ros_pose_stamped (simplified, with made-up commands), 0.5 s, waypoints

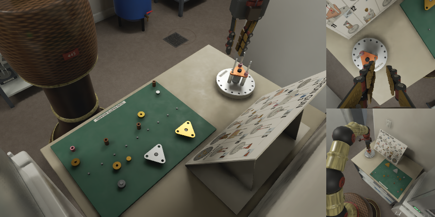R 627 394 182, -1 0 -100, -57 -82 0, 26. Base. Camera 936 -236 666, -45 44 -78, 68 73 2
pose: {position: {x: 0.6273, y: 0.3938, z: 0.1820}, orientation: {x: 0.954, y: -0.301, z: -0.003, w: 0.001}}
gripper: {position: 0.0263}
base: {forward: 0.0000, left: 0.0000, turn_left: 0.000}

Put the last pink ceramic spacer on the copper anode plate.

pose: {position: {x: 0.5833, y: 0.2057, z: 0.1540}, orientation: {x: 0.988, y: -0.155, z: -0.004, w: 0.003}}
base: {forward: 0.0002, left: 0.0000, turn_left: 0.000}
